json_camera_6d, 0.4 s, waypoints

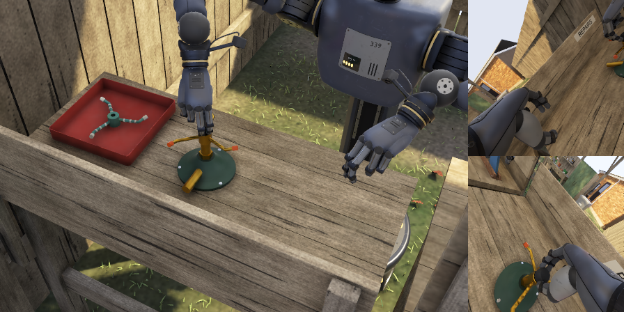R -70 -73 1238, -1 71 71, 6 71 -70, 22, tips 14 27 124, 25 64 125, 7 65 125, -11 43 56, -22 42 51. L 257 33 1066, -27 82 51, 78 -12 61, 44, tips 15 -18 124, 24 -76 125, 6 -76 126, -10 -40 66, -22 -39 60. Camera 980, 1 -70 -71
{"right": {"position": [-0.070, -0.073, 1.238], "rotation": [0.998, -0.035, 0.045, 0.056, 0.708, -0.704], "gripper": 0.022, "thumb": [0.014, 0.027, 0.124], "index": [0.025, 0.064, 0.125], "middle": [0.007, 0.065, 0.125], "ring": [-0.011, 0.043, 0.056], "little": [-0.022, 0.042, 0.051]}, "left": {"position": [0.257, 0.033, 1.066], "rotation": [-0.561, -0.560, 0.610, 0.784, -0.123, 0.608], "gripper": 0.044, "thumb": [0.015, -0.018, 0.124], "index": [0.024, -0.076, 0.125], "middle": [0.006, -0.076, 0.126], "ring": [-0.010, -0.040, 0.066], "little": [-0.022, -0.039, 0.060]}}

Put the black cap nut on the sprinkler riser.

{"right": {"position": [-0.070, -0.072, 1.239], "rotation": [0.822, 0.409, -0.397, -0.570, 0.578, -0.583], "gripper": 0.007, "thumb": [0.022, 0.064, 0.108], "index": [0.022, 0.046, 0.118], "middle": [0.005, 0.044, 0.115], "ring": [-0.011, 0.043, 0.056], "little": [-0.021, 0.041, 0.051]}, "left": {"position": [0.257, 0.033, 1.066], "rotation": [-0.561, -0.561, 0.609, 0.784, -0.123, 0.608], "gripper": 0.044, "thumb": [0.015, -0.018, 0.124], "index": [0.024, -0.076, 0.125], "middle": [0.006, -0.077, 0.126], "ring": [-0.010, -0.040, 0.066], "little": [-0.022, -0.040, 0.059]}}
